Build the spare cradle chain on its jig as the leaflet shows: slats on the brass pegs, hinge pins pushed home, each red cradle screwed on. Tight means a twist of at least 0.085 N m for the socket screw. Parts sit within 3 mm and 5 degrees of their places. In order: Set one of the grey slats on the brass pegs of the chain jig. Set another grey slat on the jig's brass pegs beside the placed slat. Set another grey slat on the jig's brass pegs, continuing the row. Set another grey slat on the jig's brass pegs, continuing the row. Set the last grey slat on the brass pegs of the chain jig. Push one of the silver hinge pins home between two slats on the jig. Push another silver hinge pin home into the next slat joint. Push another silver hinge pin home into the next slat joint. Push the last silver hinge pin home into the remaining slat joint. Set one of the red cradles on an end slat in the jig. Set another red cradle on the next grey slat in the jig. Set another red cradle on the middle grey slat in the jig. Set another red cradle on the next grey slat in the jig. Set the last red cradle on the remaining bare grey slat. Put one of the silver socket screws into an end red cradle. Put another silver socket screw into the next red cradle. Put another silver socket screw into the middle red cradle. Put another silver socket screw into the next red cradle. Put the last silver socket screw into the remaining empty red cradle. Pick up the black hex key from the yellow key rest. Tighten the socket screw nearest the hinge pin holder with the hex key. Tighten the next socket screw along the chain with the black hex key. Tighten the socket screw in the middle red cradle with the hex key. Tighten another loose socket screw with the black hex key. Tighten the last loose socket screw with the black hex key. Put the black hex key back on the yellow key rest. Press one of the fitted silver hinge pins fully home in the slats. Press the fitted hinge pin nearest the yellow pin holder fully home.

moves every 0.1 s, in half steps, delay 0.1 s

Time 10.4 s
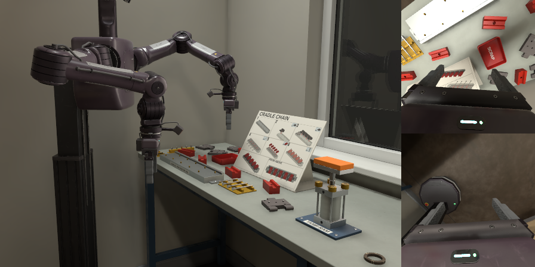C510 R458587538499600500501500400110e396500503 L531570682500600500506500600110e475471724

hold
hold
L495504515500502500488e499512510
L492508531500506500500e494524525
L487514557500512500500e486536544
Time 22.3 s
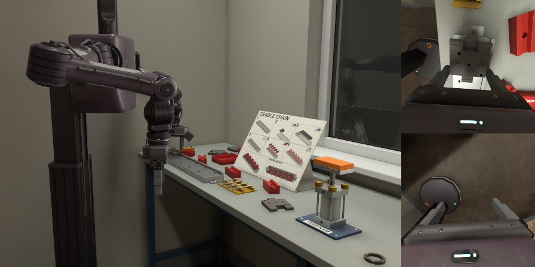C510 R466587511499600500503500400110e406500475 L464607713500600500589500546083e405498736

L498508499
L498508499
L498506499
L498506499
L498508499
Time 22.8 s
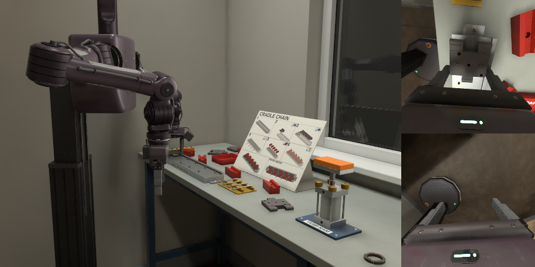C510 R466587511499600500503500400110e406500475 L464609713500600500589500546083e407498736

L498508499
L498504499
L498504499
hold
L498504499500500500500
hold
L498500499
hold
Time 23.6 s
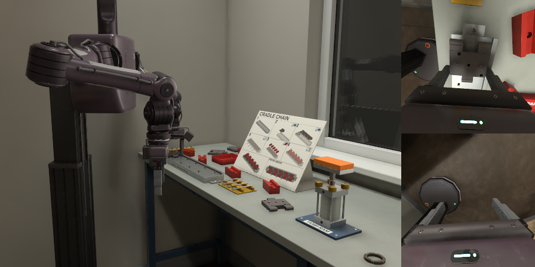C510 R466587511499600500503500400110e407500475 L464610713500600500589500547083e407498736

hold
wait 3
L498500499500500500515
hold
hold
hold
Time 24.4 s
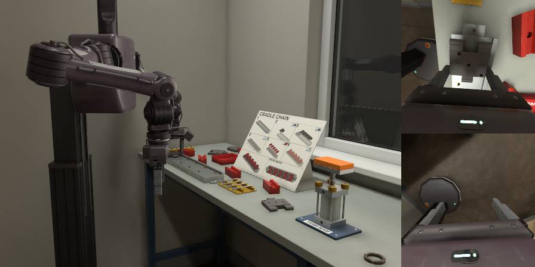C510 R466587511499600500503500400110e406500475 L464610713500600500588500547083e407498736

hold
hold
L500498500
L500484500
L501472503
L510472509500494500500
